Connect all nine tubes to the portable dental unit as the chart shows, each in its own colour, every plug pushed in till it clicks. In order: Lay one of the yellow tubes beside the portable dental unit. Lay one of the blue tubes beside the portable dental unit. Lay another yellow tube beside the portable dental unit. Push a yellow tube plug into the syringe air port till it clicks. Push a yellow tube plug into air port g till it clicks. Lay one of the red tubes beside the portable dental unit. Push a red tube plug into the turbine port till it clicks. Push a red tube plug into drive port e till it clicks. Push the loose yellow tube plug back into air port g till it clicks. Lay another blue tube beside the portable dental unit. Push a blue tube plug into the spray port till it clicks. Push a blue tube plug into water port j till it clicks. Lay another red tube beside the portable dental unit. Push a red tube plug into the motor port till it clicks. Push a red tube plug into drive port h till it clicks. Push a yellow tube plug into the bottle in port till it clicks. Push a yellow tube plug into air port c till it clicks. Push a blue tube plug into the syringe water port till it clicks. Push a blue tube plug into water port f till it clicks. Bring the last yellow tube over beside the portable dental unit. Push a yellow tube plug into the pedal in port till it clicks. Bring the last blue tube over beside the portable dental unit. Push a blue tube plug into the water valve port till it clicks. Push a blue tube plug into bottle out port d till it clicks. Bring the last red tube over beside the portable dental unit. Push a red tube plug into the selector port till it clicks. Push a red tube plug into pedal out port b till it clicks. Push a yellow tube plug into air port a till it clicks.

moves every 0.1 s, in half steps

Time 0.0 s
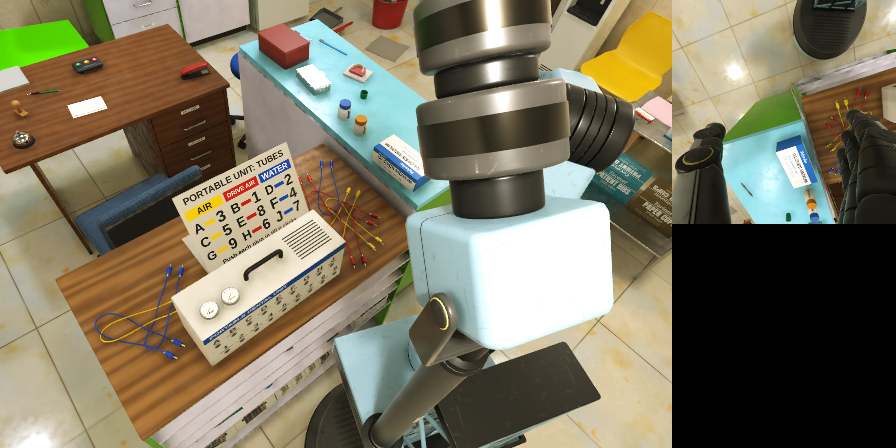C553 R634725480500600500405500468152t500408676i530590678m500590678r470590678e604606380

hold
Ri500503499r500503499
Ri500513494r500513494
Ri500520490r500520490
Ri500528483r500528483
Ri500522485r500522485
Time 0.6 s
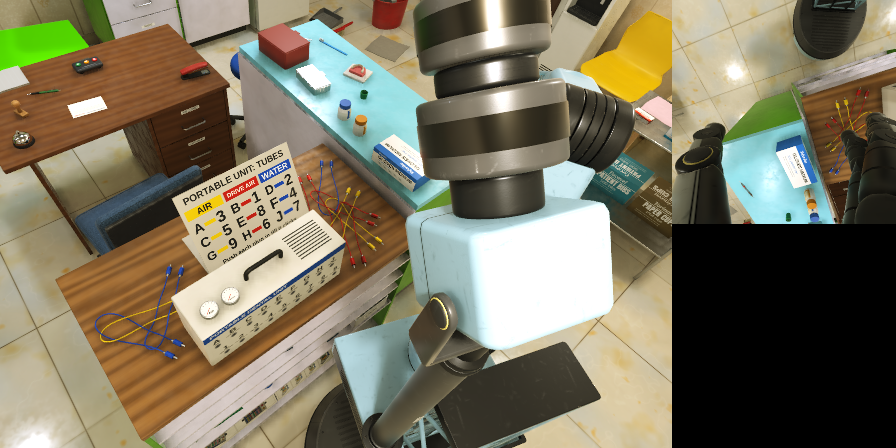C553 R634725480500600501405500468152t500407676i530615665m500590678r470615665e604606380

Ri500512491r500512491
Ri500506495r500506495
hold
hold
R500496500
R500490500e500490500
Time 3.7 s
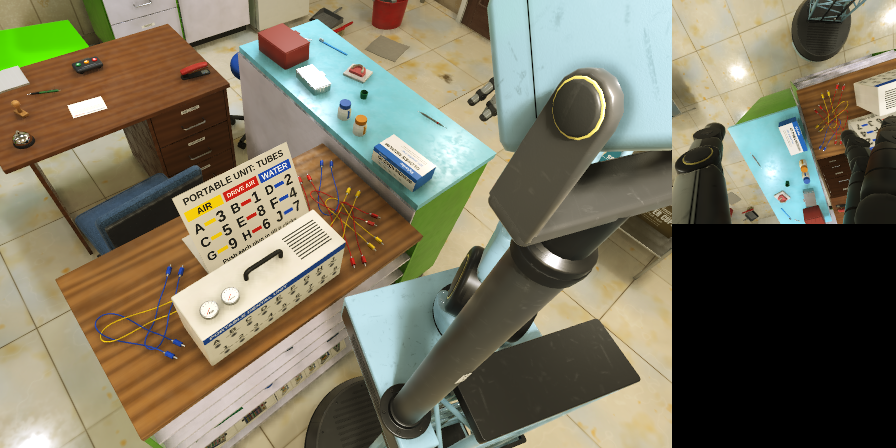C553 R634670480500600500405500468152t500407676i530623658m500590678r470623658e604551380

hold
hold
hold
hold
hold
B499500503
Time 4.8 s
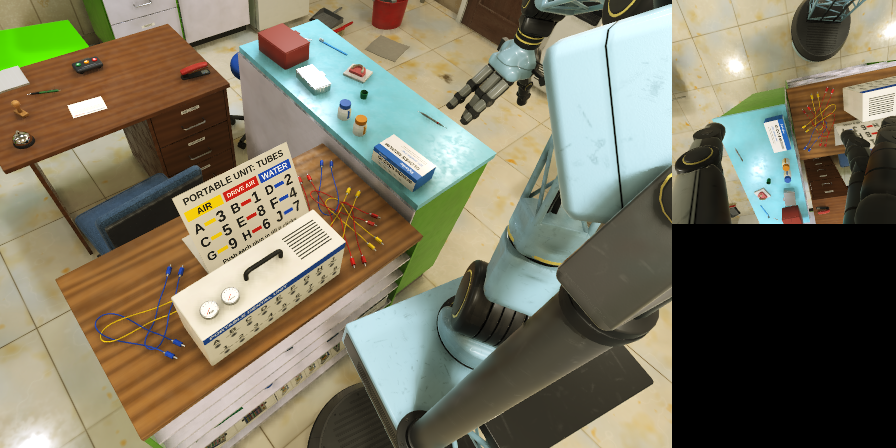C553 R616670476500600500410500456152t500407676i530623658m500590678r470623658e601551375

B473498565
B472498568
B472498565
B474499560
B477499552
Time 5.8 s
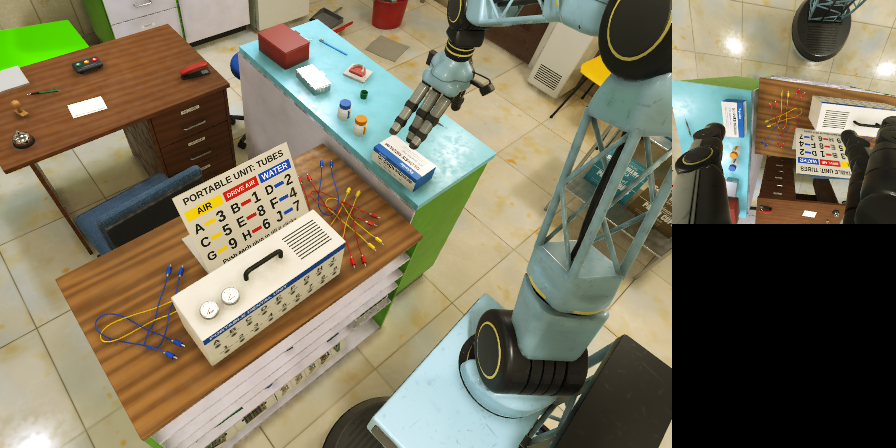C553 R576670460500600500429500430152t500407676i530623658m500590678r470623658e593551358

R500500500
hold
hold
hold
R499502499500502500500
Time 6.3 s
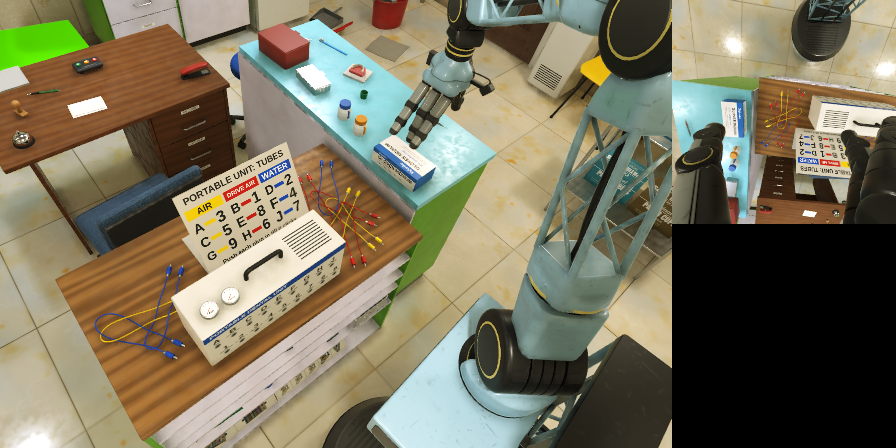C553 R576670460499600500429500430152t500407676i530623658m500590678r470623658e593551358

R491506492500508500500t500504500m500496500
R481514485501516501500t500507500m500493500
R473522476501526501500t500510500m500491500
R467528471501534501500t500510499m500490499
R463532470501536501500t500510499m500490499
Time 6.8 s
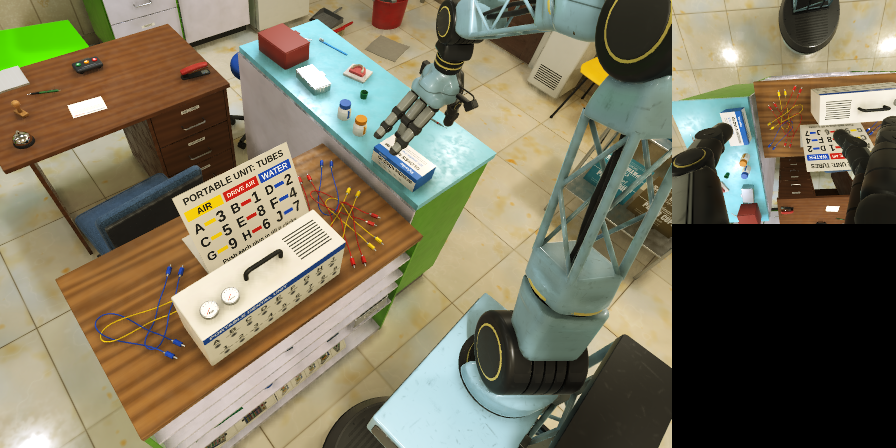C553 R570676454499600501415500448135t500419676i530623658m500578678r470623658e591550356

R461532468501536501500t500508500m500490500
R461532468500536503500t500507500m500490500
R463530467500536503500t500506500m500489500
R463530467500538503500t500507500m500495500
R461532468501538504500t500507500m500495500
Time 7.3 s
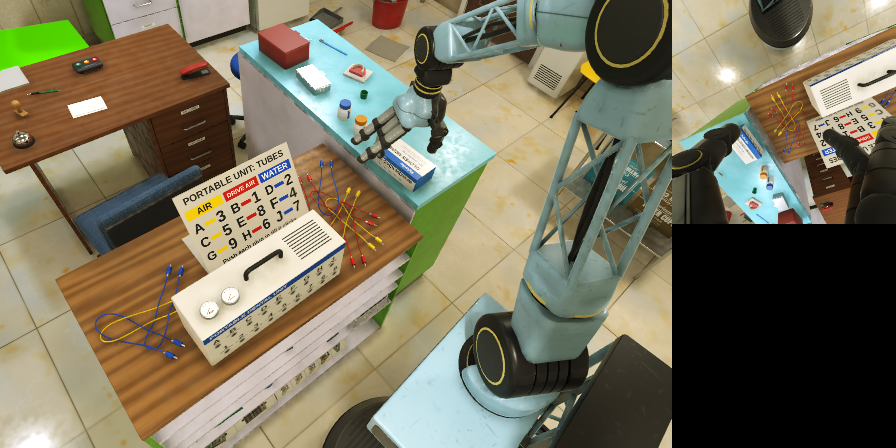C553 R559685446497600503402498482111t500430676i530623658m500564678r470623658e587550354

R463532470503536503500t500508500m500496500
R464532468500536503500t500499500m500494500
R461532468500536503500t500510501i500498501m500478500r500498501
R461532468500536503500t500499499i500501499m500499500r500501499
R463532467500536503500t500503499m500505500
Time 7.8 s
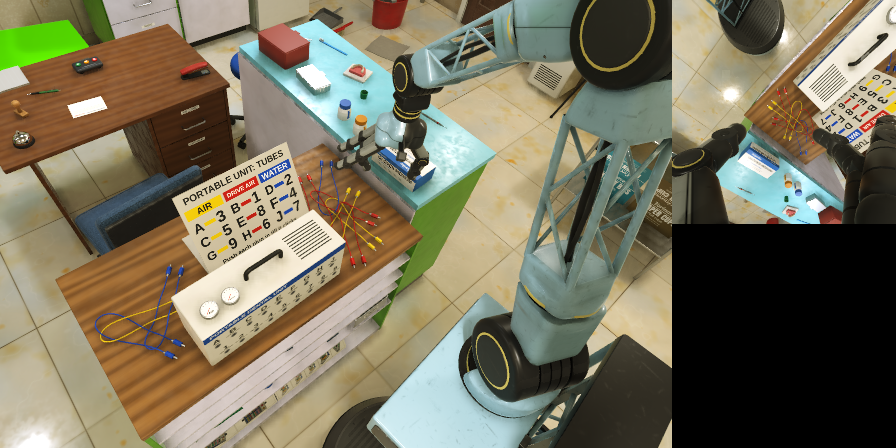C553 R549694437496600504402496517094t500436676i530620661m500553678r470620661e583550353

R463532467501536504500t500503499i500503497m500509500r500503497
R461532468501536504500t500502500i500505496m500505500r500505496
R461532468500536506500
R461532468499536504500
R463532470500536503500
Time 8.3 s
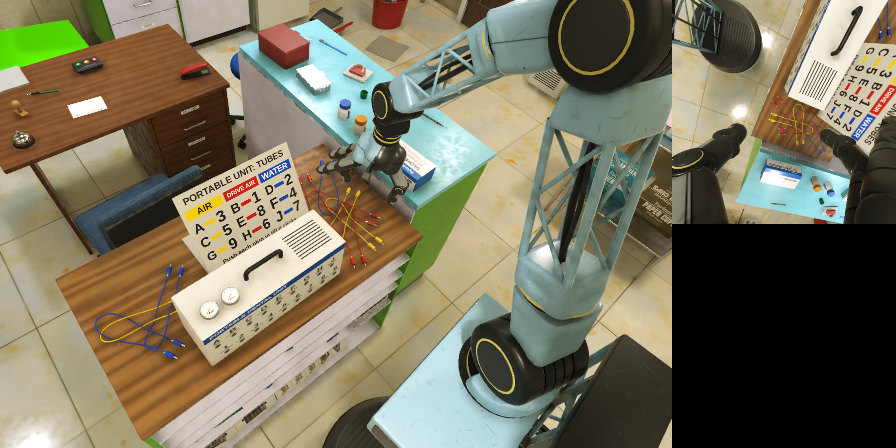C553 R538703429495600506414492550100t500437676i530623658m500560678r470623658e577550353

R463532467500536503500
R463532467500536506500
R464532468500536506500
R464532468499536504500
R461532468499538504500
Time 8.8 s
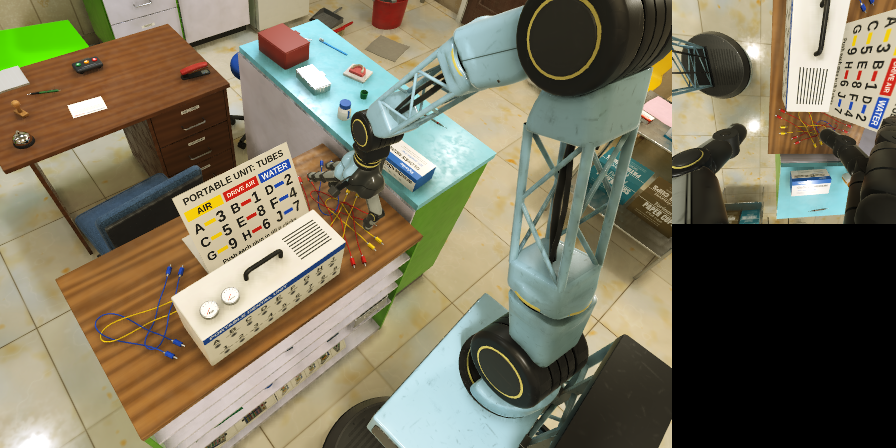C553 R528712420493600507438490577100t500437676i530624658m500560678r470624658e569552354

R461532468500536506500
R461532468500536506500
R463532467499536504500
R463532467499536504500
R461532468500536506500
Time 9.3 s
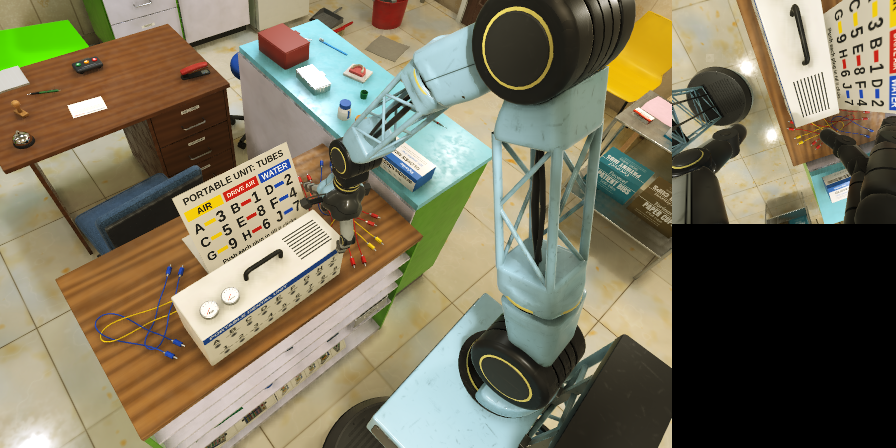C553 R517721411492599509469489595100t500437676i530624658m500560678r470624658e559555354

R464532468500536506500
R464532468500536506500
R463532470497536506500
R461532468497536506500
R463532470500536506500
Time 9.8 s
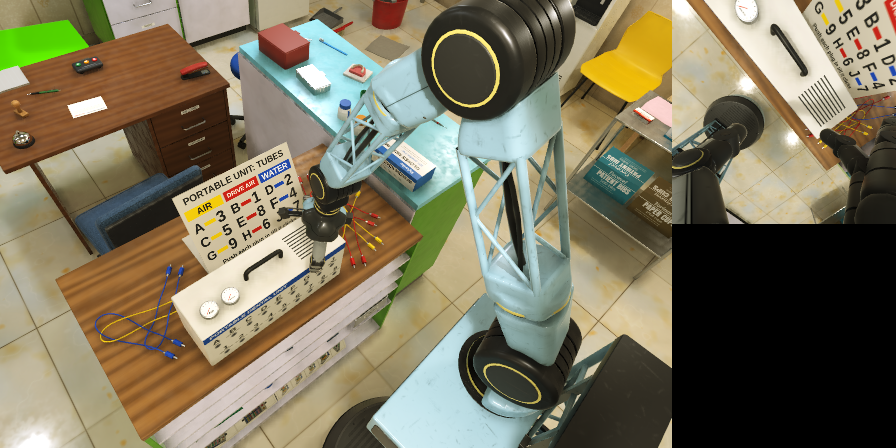C553 R507730402491599511505490599100t500437676i530624658m500560678r470624658e546559352

R463532467500536506500
R463534467499536507500
R465538467500536508500
R471544467502534510500
R475552465503534514500
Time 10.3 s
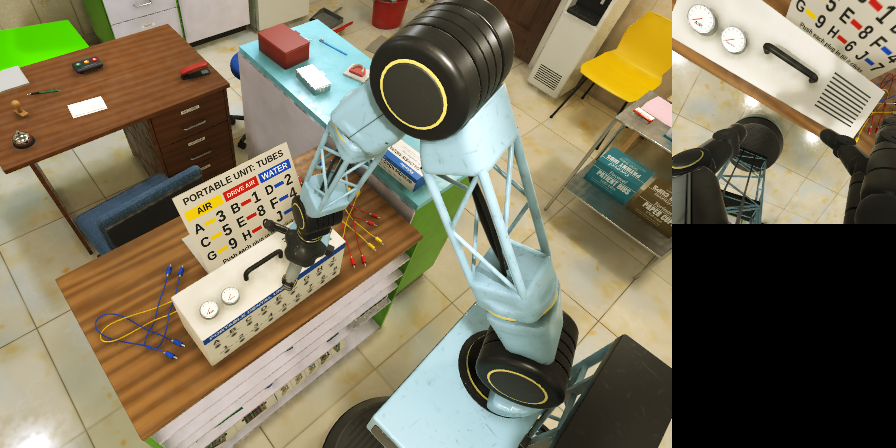C553 R497741393488598514539491592100t500437676i530624658m500560678r470624658e533565350

R481562465506532517500
R488572466509530520500e483548581
R497576469512526522500e476562594
R501578467513520524500e461576584
R505574469513516524500e442588563
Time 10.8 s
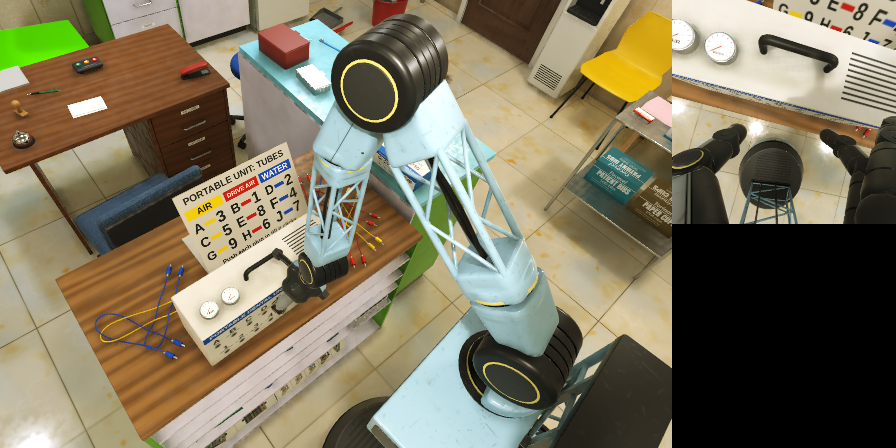C553 R495761385476593528562492578100t500437676i530624658m500560678r470624658e524580368

R508570472512514522500e429594540
R509568473512512522500e415600519
R508564477510510521500e411606500
R508560480512510520500e411608486
R508558483512510520500e415614482
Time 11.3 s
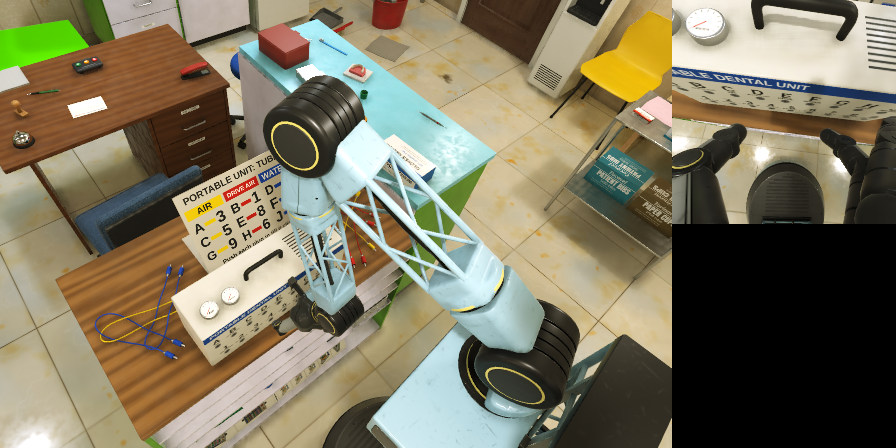C553 R497779379464584541572498569100t500437676i530624658m500560678r470624658e502607372

R508554486515506520500
R504550490517504519500
R503548494519504521500
R501546499520502519500
R499546499522500521500e456634480
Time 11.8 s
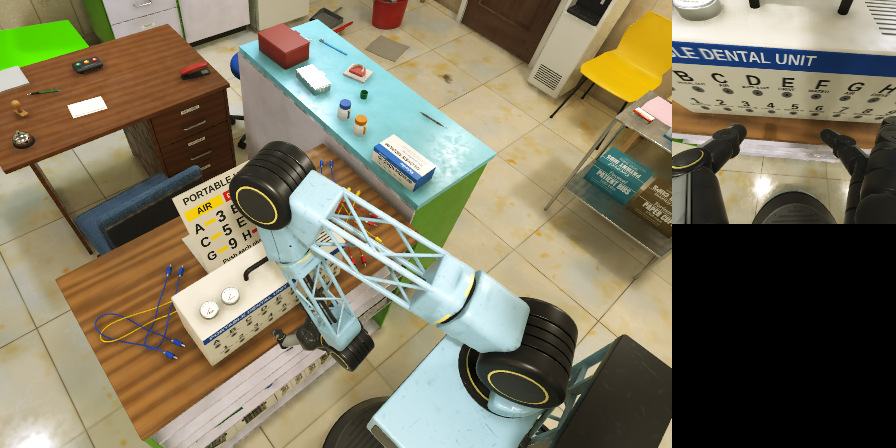C553 R498792378452569554575500566100t500437676i530624658m500560678r470624658e486640371

R499546501523500522500e454638458
R499546501524498521500e461634454
R499546501524498521500
R500542503522500518500e479616449
R500532503516500515500e482592438
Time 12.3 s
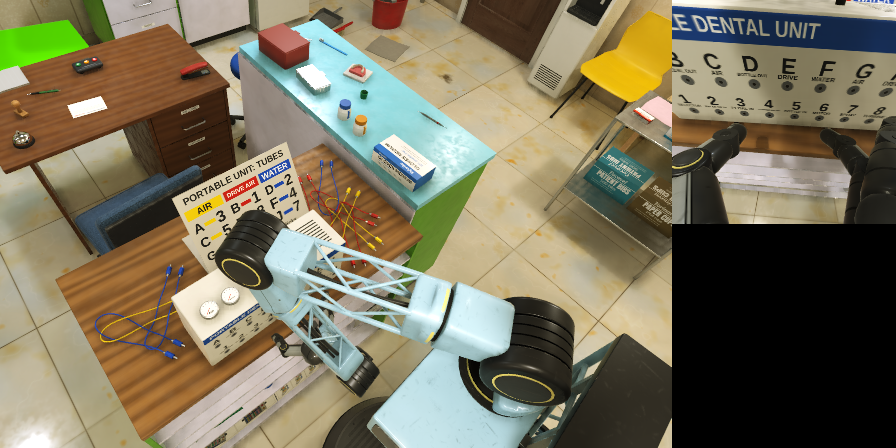C553 R497803379441547565574500567100t500437676i530624658m500560678r470624658e478673360

R499520499512500511500e489560459
R499510499
R500504503504500501500
hold
R501500499500500500500
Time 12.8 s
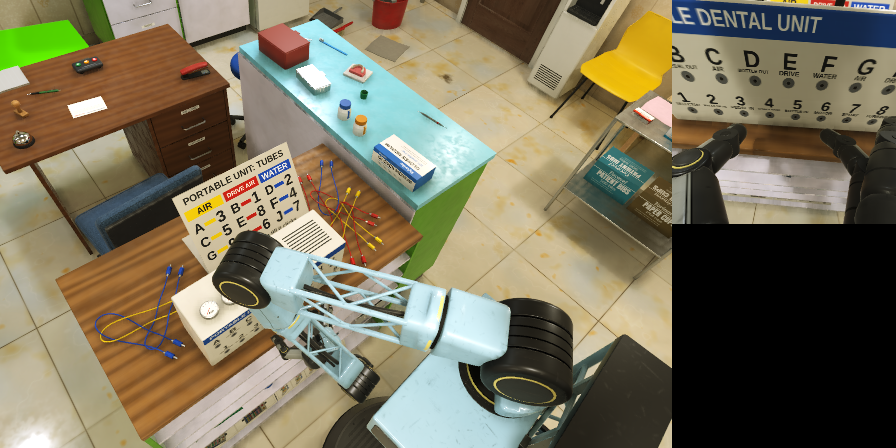C553 R497805379439542567574500567100t500437676i530624658m500560678r470624658e476682354

R500500500
hold
R493498513
R484496531500502500500
R478496546
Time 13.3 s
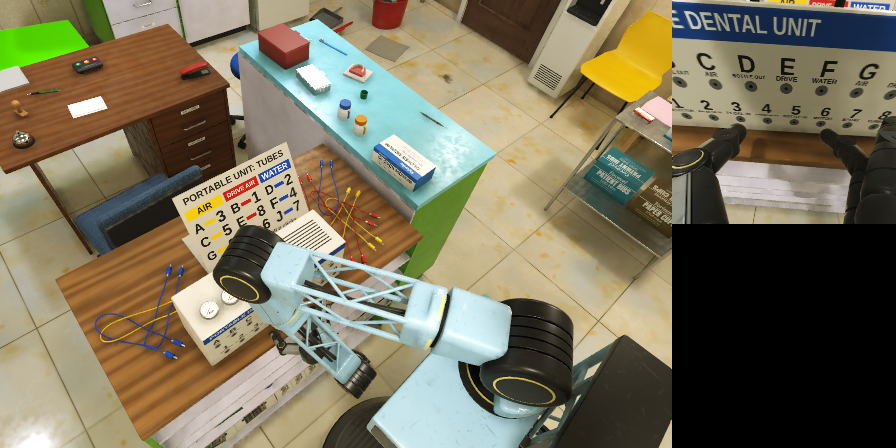C553 R494804383440542568575500566100t500437676i530624658m500560678r470624658e477680356

R476496551500502500500
R478496540500502500500e502474510
R484498526
R486498517
R489498514
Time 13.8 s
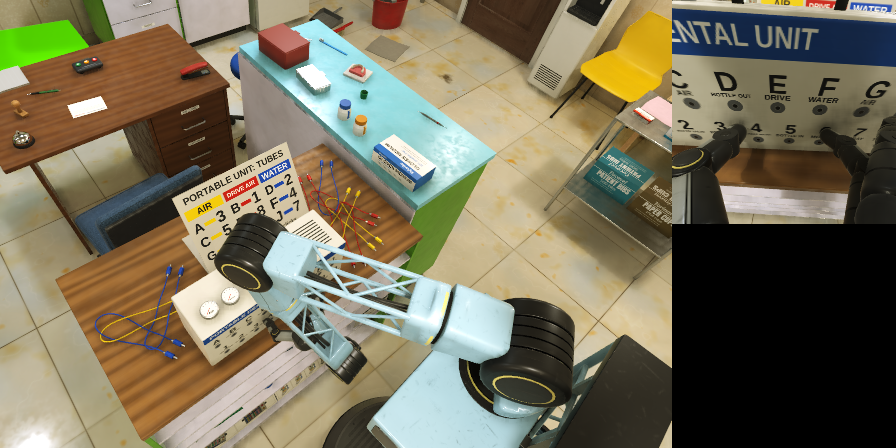C553 R490804391441542569576500565100t500437676i530624658m500560678r470624658e478674359

R486498517
R481498523
R475498529
R471498533
R465498539t500501500
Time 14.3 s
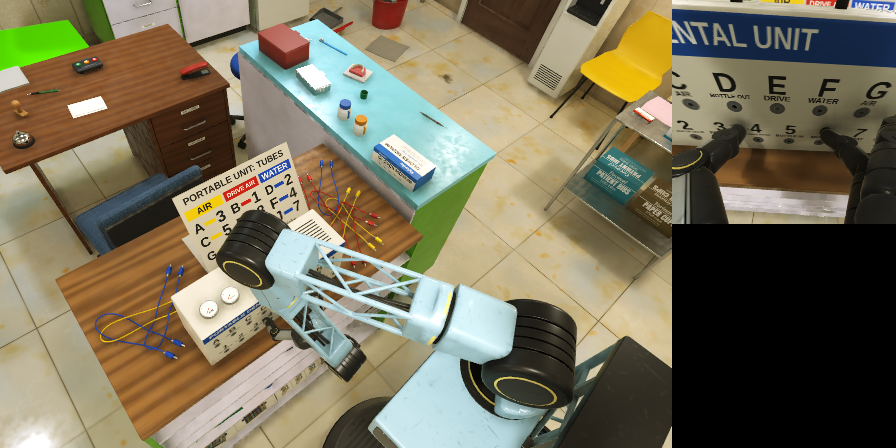C553 R489804392441543568576500565101t500436676i530624658m500560677r470624658e478673360

R464500540
R463500542
R458500546m500501503
R457500547t500503501
R456502549e501486504
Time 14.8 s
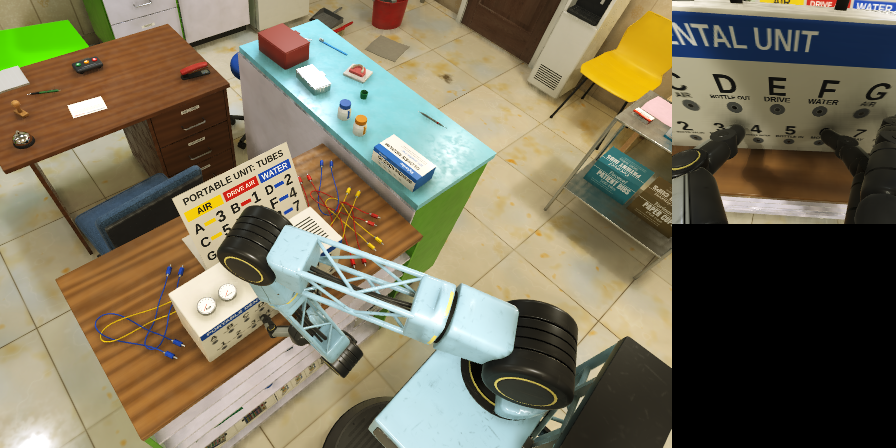C553 R487803394441544568576500565102t500435675i530624658m500561677r470624658e478671361

R453502552t500504502
R453502555m500500503
R450502558t500504502
R452504556t500505502m500498503
R452504553
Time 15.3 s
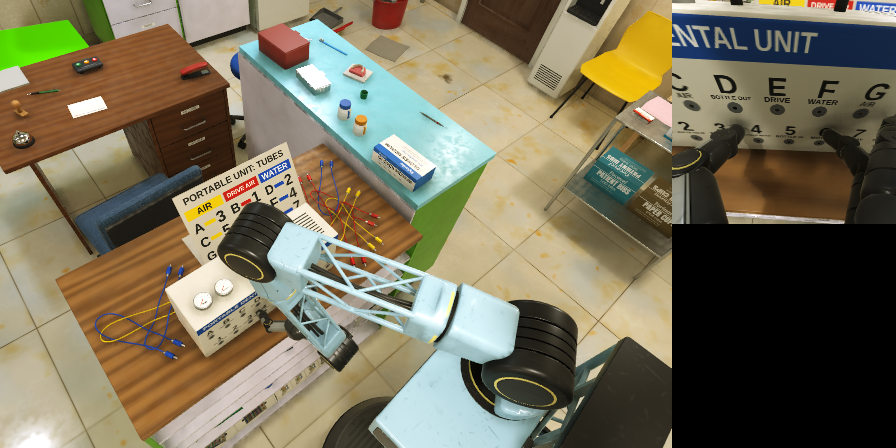C553 R484803398441543568575500566106t500435676i530624658m500564678r470624658e479669362

R452504553t500506502m500496504
R452504556t500506501i500500499m500492502r500500499
R450504558t500509501i500498502m500487501r500498502
R450504558t500510500i500496503m500486500r500496503
R497504503499500499500t500511500i500497502m500485500r500497502
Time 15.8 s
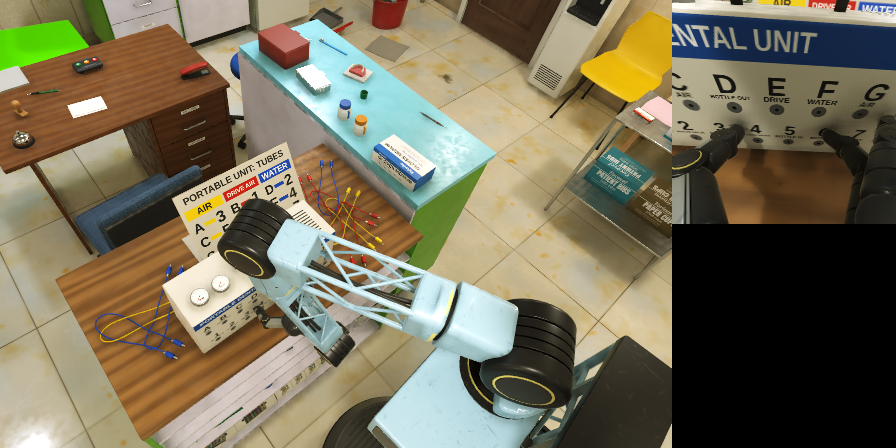C553 R482803401441543568575500566104t500436676i530619662m500563677r470619662e479668363

Ri500497502m500484501r500497502
Rt500509500i500494505m500484500r500494505
Rt500508500i500492506m500489500r500492506
R496498501t500500501i500495503m500498500r500495503
Ri500500499m500501501r500501499
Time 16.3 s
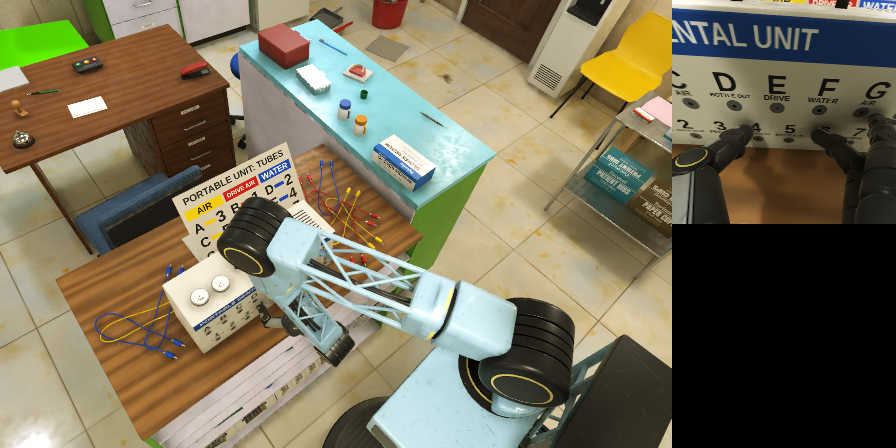C553 R482804400441544568575500566077t500447676i530612667m500547678r470611668e479667363

R497500503t500499500i500498501m500501500r500499501
R493500507501500501500i500492505m500499500r500493504
R490500510t500498500m500503501r500492505
R488500513t500497500i500492505m500505501
R485500516t500496500m500507501r500496502
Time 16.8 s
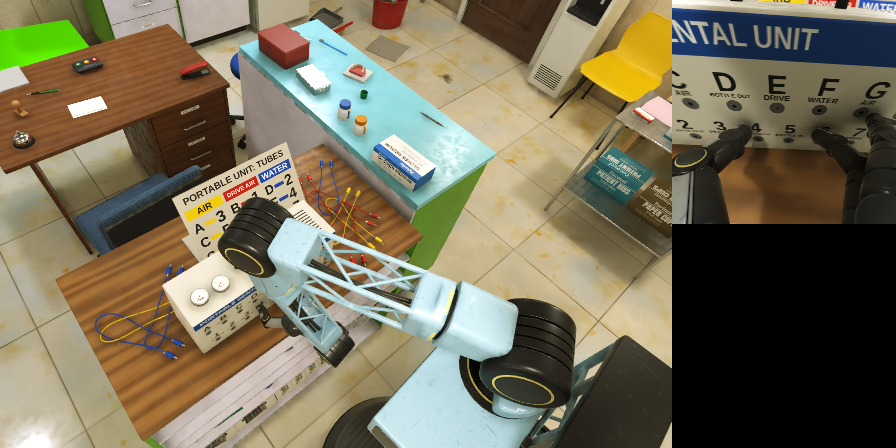C553 R482804400441544568575500566079t500445676i530609668m500548678r470606671e479668363

R482500519t500495500i500497502m500508500r500500499
R478500523i500501500m500509500r500504497
R475498526t500494501i500503498m500510501r500508495
R472498529i500504497r500509495
R471498533i500505496m500510501r500508495
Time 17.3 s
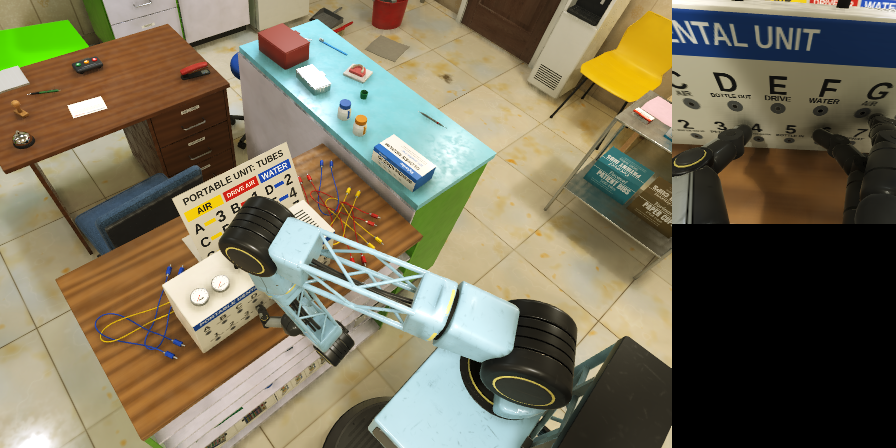C553 R482804401441545567575500566082t500444676i530613666m500550677r470613666e479667364

R468498536503500503500t500493500i500506496r500506496e500492500
R467500537i500505497r500505496
R465500536i500503497r500504497
R465500536i500502498r500503497
R467500537t500509500i500503497m500497502r500502498
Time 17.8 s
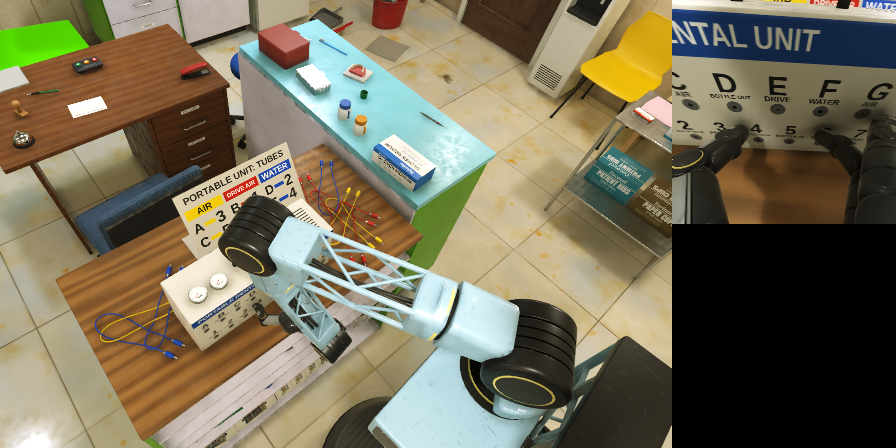C553 R480804403441544567575500566087t500441675i530616664m500551676r470619661e479666364

R465498539503500503500r500502498
R463498539
R464498540t500509501i500506495
R464500540
R465500542
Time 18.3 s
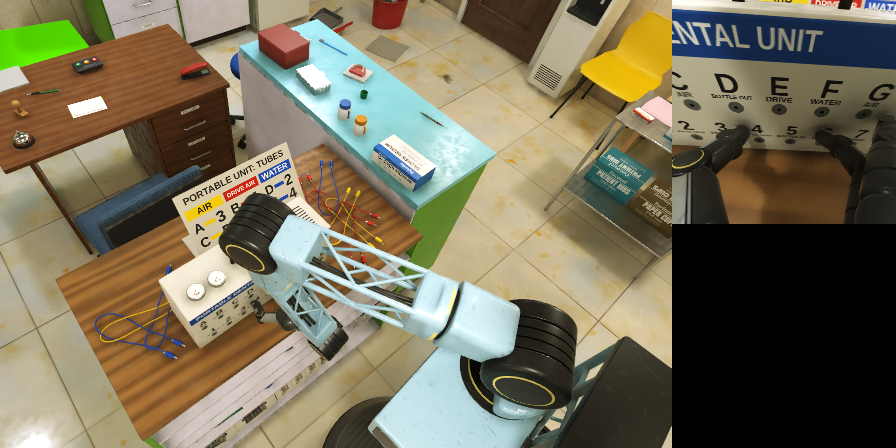C553 R478804404441544567575500566086t500443675i530621660m500552675r470621660e480665364

R465498542r500501500
R464498540
R463500542
R463500542504500504500r500501499
R463500542
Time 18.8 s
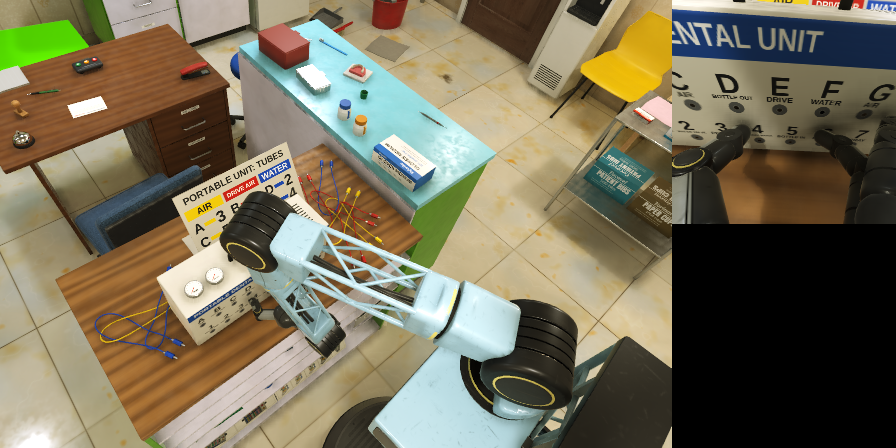C553 R476804406441544568575499566085t500443675i530622659m500551675r470622660e480665365

R463498542
R464498543
R464498543
R464498540
hold
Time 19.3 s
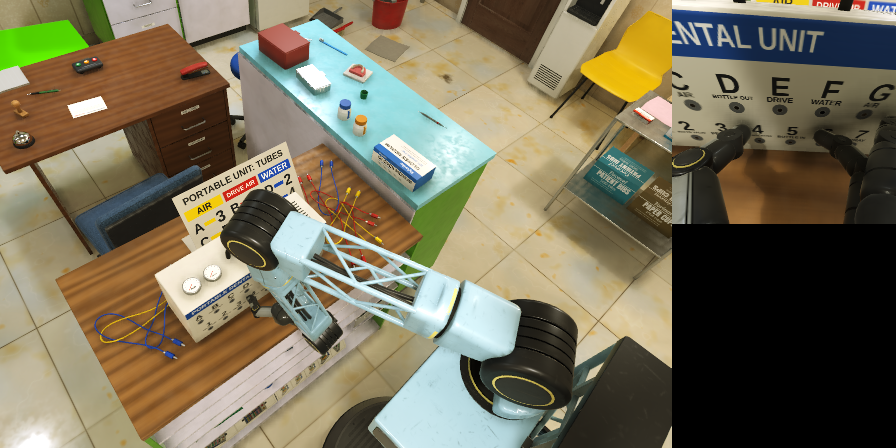C553 R474803409441544568575499566084t500443675i530622659m500551675r470621660e480664366

R470498535
hold
hold
hold
hold
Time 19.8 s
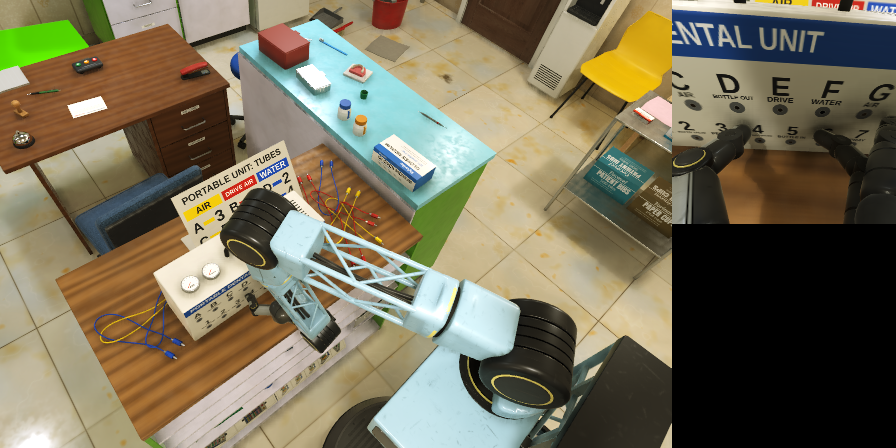C553 R473803410441543568575499566083t500444676i530622659m500551676r470621660e480664366

R479498524501500504500
hold
R478498526
R475498529e501500501
R472498532
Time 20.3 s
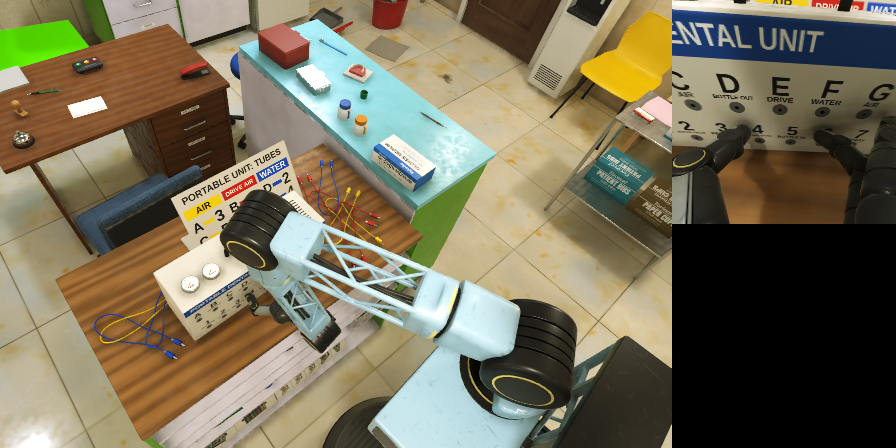C553 R473803410441543568575499566083t500444676i530622659m500550675r470621660e480664365

R470498535
R467498537
R467498537
R465498539
R465498539
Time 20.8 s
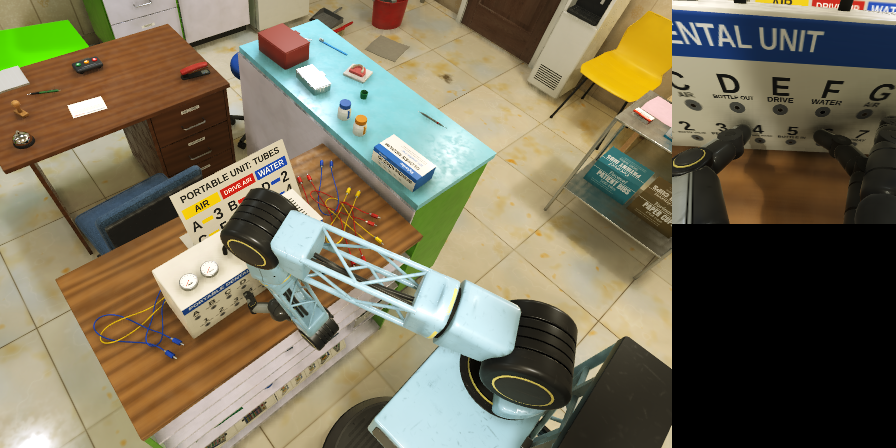C553 R472803412441543568575500566083t500444675i530622659m500550675r470621660e480664366

R467498537
R467498537
R467498537
R467498537
R467498537
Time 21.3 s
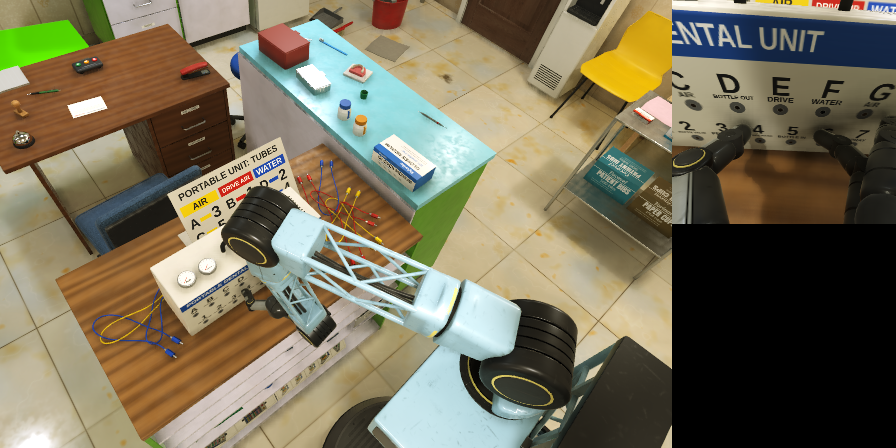C553 R470803414441543568575500566083t500444675i530622659m500550675r470621660e481663367

R467498537
R468498536
R470498535
hold
hold
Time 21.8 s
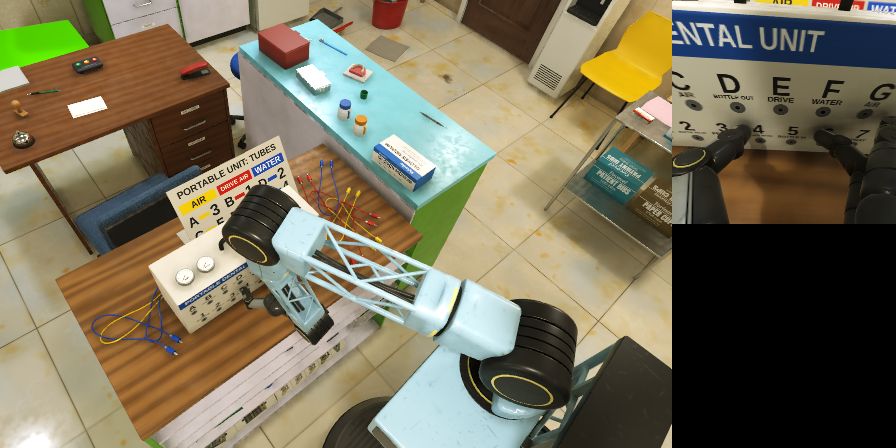C553 R468803415441543568575500566083t500444676i530622659m500551675r470621660e481663367

hold
hold
hold
R493498510497500497500
R507496493491500492500e501470499
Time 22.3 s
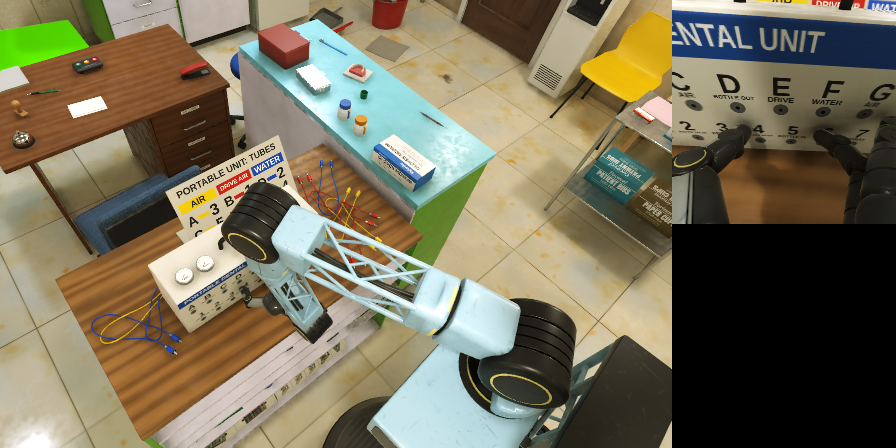C553 R468803415442545568576500565083t500444676i530622659m500550677r470621660e481661367

R519492474486500489500e501454496
R527484457483498486500t500509500m500494501r500502498e498442484
R519458454480498483500t500516498i500499501m500481498r500500499e492416451
R502438460478500482500t500500499i500500499m500498500r500502498e487386415
R492426462478500479500t500500497i500503497m500500494r500505495e492372395
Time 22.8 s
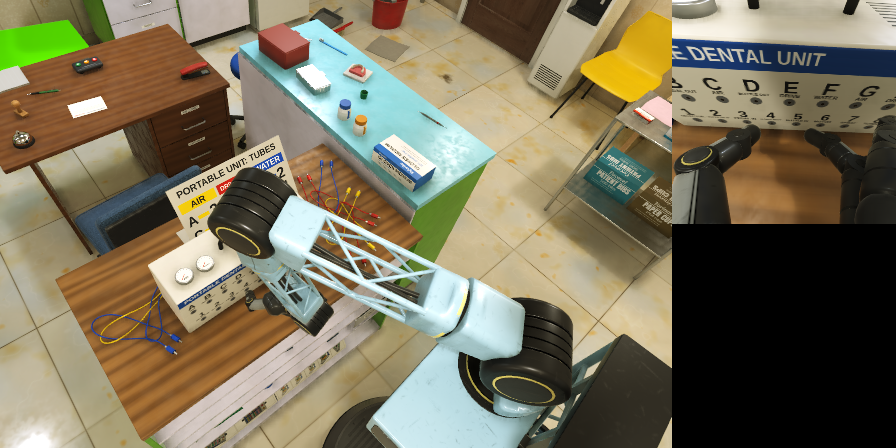C553 R472794405449564558575501566061t500455675i530620661m500540677r470618663e480642357

R489420462477500478500t500500493m500501490e505368394
R491416463477500478500t500506488m500494485e519368399
R489416465477500478500t500509485m500492488e532372409
R489420465477502478500t500510489m500491493e545382433
R492438473483502481500t500508493m500490497e548404474
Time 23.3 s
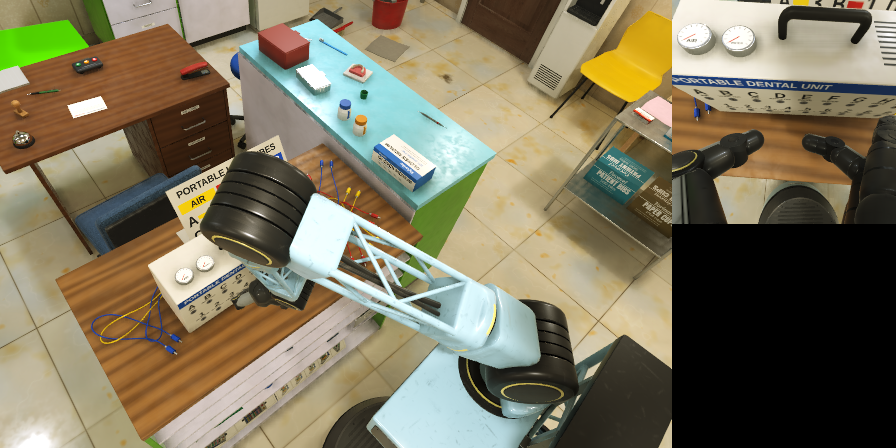C553 R469773395463583542575501566043t500465659i530621660m500531660r470619662e486608333

R498468487m500494499
Rt500503500m500495500
Rt500503501m500496500
Rt500504501
Rt500504501
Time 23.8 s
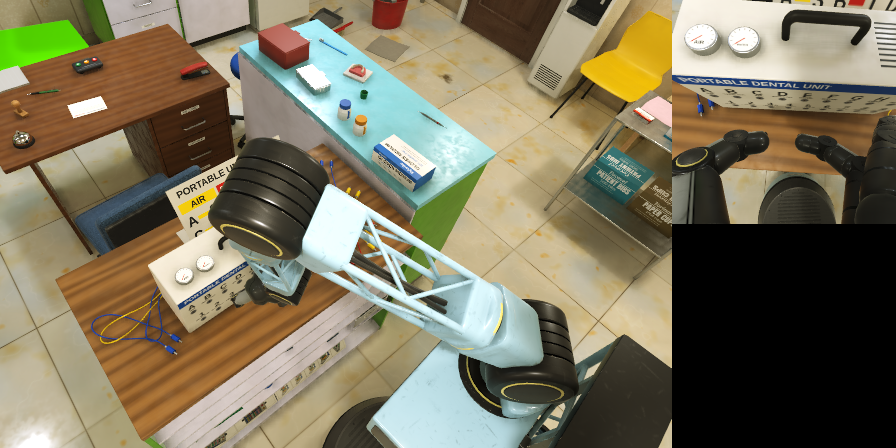C553 R469771394465585540575500566029t500471657i530621660m500523660r470619662e489602333

R501498501t500506501m500498500
R507484507500494500500m500496500
R519468518500488500500t500504500
R543464542500488500500t500504500
R565472562500488500500t500502498i500502498m500495498r500505496e541472578
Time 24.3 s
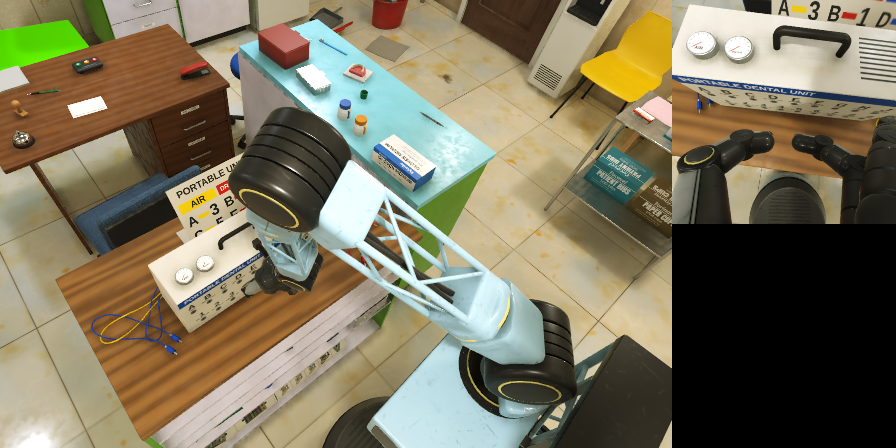C553 R476764400463584538570499571019t500477658i530621660m500519660r470619662e495596340

R576486574500488500500t500499499i500503497m500500501r500506495e540486591
R578494578500488500500t500499500m500500501e541496598
R581498578500490500500t500501501i500505496m500502501
R584500578500492500500
R584500578500492500500e550506590
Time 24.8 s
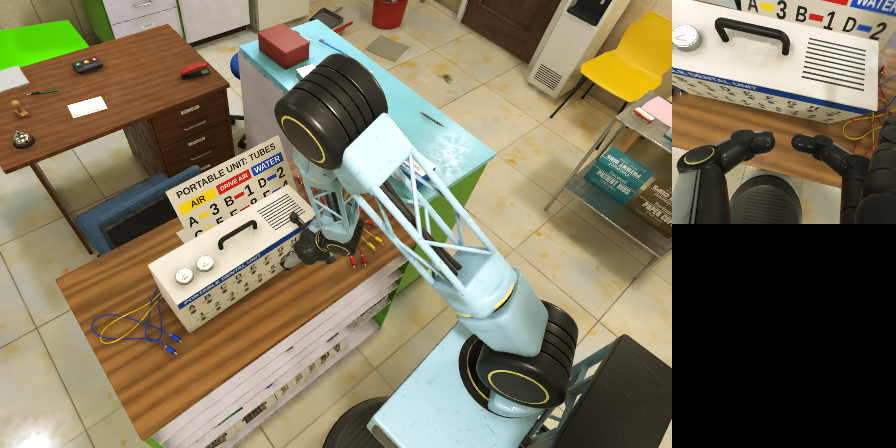C553 R497763421459584535563498578019t500477658i530624657m500519660r470625657e506595365

R581500578500492500500i500501499
R579500576501492499500
R581500578503492500500e557508577
R579500579501492501500e557512574
R579502576500494500500e559514571
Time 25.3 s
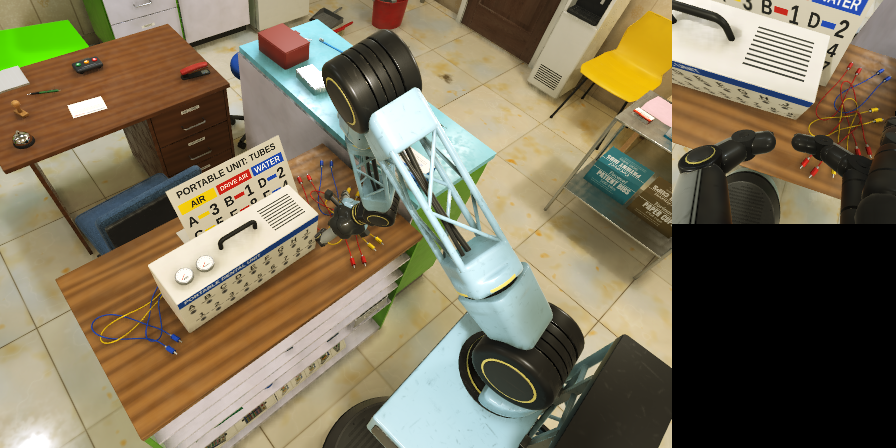C553 R519763443457584534557496582018t500478658i530625657m500520660r470625657e521597387

R578516575500492500500e554526571
R575532572501492501500e545546574
R562558560501494501500e531568574
R546582544500494500500e515588570
R529600525500494500500e498604559
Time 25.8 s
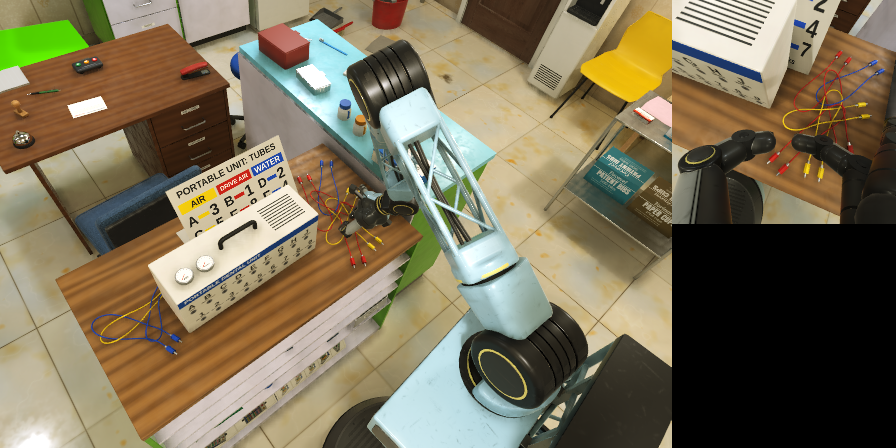C553 R536778459454584530551496586018t500478658i530625657m500520660r470625657e532612407

R513608510501496501500e495608551
R504608501501498501500e491608541
R501604499e489606531
R499586499501500501500e491588521
R497562497
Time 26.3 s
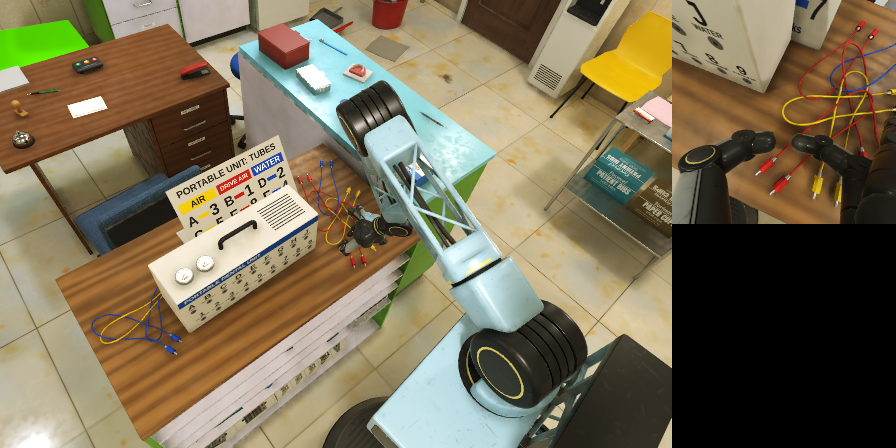C553 R537805460452583530549497587018t500478658i530625657m500520660r470625657e531640418

R500534497
R501516499500500500500
hold
hold
hold
R489512506503492497500
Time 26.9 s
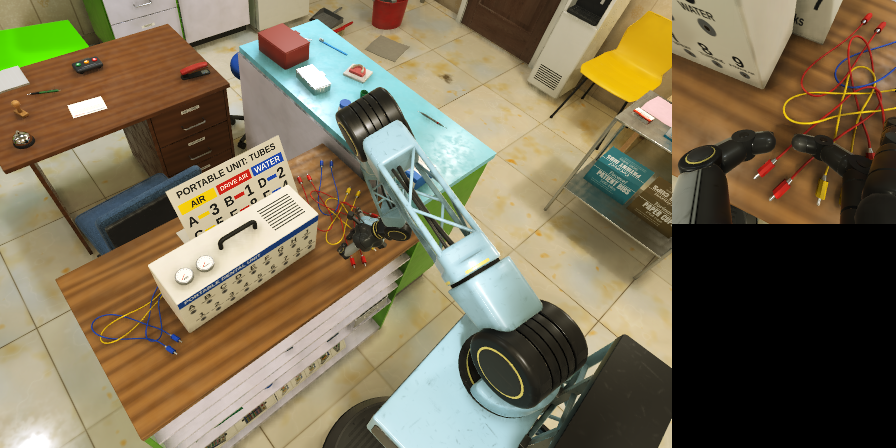C553 R537808460452583529548497587018t500478658i530625657m500520660r470625657e531645419

R478526515506484497500
R468538525508476497500
R462544528508472497500e484552499
R466542523508474497500e482554496
R475536517507482498500
